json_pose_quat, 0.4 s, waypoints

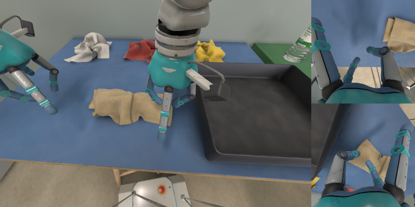R 319 -67 63, 0 0 -100, 36 93 0, 23, tips 0 -18 123, 92 0 112, 0 18 123, -95 0 110. L 382 221 76, -4 -6 -100, 61 -79 2, 26, tips 0 20 123, 96 0 109, 0 -20 123, -96 0 109. Base. Head -9 52. Camera 151 -11 278, 61 -9 -79, -15 -99 0
{"right": {"position": [0.319, -0.067, 0.063], "rotation": [0.001, -0.181, -0.984, 0.002], "gripper": 0.023, "thumb": [0.000, -0.018, 0.123], "index": [0.092, 0.000, 0.112], "middle": [0.000, 0.018, 0.123], "ring": [-0.095, 0.000, 0.110]}, "left": {"position": [0.382, 0.221, 0.076], "rotation": [0.022, 0.945, 0.324, -0.028], "gripper": 0.026, "thumb": [0.000, 0.020, 0.123], "index": [0.096, 0.000, 0.109], "middle": [0.000, -0.020, 0.123], "ring": [-0.096, 0.000, 0.109]}, "base": [0.000, 0.000, 0.000], "head": [-0.150, 0.902]}

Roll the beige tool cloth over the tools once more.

{"right": {"position": [0.306, -0.066, 0.055], "rotation": [0.002, -0.182, -0.983, 0.002], "gripper": 0.024, "thumb": [0.000, -0.019, 0.124], "index": [0.096, 0.000, 0.108], "middle": [0.000, 0.019, 0.123], "ring": [-0.097, 0.000, 0.108]}, "left": {"position": [0.366, 0.172, 0.068], "rotation": [0.001, 0.996, 0.089, 0.000], "gripper": 0.027, "index": [0.097, 0.000, 0.108]}}
